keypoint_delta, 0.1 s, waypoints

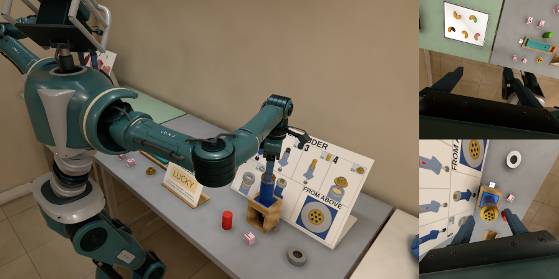R 191 528 757, -1 100 0, -27 0 -96, 67. L -517 365 1284, 0 100 0, 71 0 -71, 110. Base. Camera 1546, 1 49 87, 100 -1 0

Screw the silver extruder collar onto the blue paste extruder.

R510479481502500505499500493 L500500500 B500500500
